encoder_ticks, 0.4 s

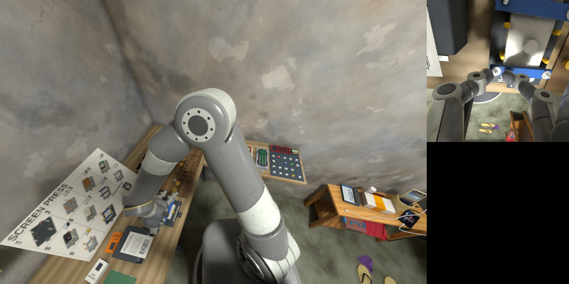R joints -34 33 41 127 -57 42 112, 219 390 70, 7 -2 -100, 98 -20 7, 13, tips 0 -19 176, 30 122 160, 0 17 178, -30 123 158. Torso joints 763. Base. Camera 19 153 831, 67 -3 -74, -5 -100 0
1662,2426,2518,3493,1396,2523,3318,13,0,-19,176,30,122,160,0,17,178,-30,123,158,763,0,0,2048

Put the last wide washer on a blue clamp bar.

1693,2401,2546,3489,1426,2549,3263,4,0,-14,175,30,124,157,0,11,176,-30,123,158,763,0,0,2048
